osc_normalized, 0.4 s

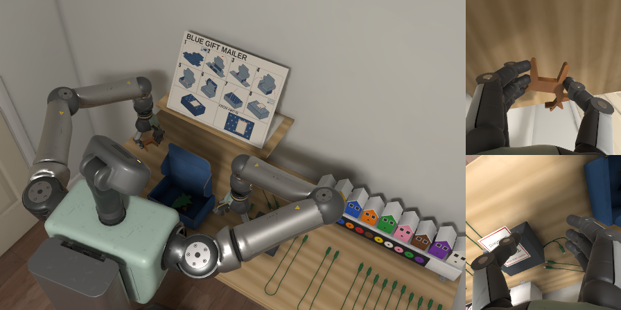R 395 -215 915, 1 8 -100, 52 85 7, 68, tips 0 -44 145, 23 42 146, 0 42 146, -23 42 147. L 634 253 883, 1 -1 -100, -88 48 -1, 47, tips 0 39 145, 23 -26 147, 0 -26 147, -23 -36 146. Base. Camera -430 -481 2243, 62 21 -75, 36 -93 3

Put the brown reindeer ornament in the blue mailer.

[0.002, -0.001, -0.001, 0.000, 0.000, 0.000, -0.09, 0.000, 0.000, 0.000, 0.000, 0.000, 0.000, 0.000, 0.000, 0.000, 0.000, 0.000, 0.000, -0.125, -0.010, 0.007, 0.000, 0.001, -0.111, 0.49, 0.000, 0.000, 0.000, 0.000, 0.000, 0.000, 0.000, 0.000, 0.000, 0.000, 0.000, 0.000, 0.000, 0.000, 0.000]
